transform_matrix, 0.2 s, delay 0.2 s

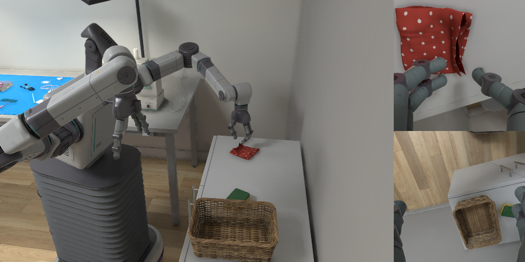R 434 -290 388, 0 0 -100, 0 100 0, 126, tips 0 -75 146, 12 74 147, -12 74 147. L 594 349 57, 0 0 -100, -97 25 0, 30, tips 0 24 145, 12 -23 147, -12 -23 146. Camera 947 -1030 926, -33 80 -51, 93 37 -3
right matrix: -1.000 0.000 -0.002 0.434 0.000 1.000 -0.001 -0.290 0.002 -0.001 -1.000 0.388; gripper: 0.126; thumb: 0.000 -0.075 0.146; index: 0.012 0.074 0.147; middle: -0.012 0.074 0.147
left matrix: -0.248 -0.969 0.000 0.594 -0.969 0.248 -0.002 0.349 0.002 0.000 -1.000 0.057; gripper: 0.030; thumb: 0.000 0.024 0.145; index: 0.012 -0.023 0.147; middle: -0.012 -0.023 0.146

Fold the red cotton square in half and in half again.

right matrix: -1.000 0.000 -0.001 0.434 0.000 1.000 0.000 -0.290 0.001 0.000 -1.000 0.388
left matrix: -0.248 -0.969 0.000 0.599 -0.969 0.248 -0.002 0.352 0.002 0.000 -1.000 0.037; gripper: 0.031; index: 0.012 -0.024 0.147; middle: -0.012 -0.023 0.147
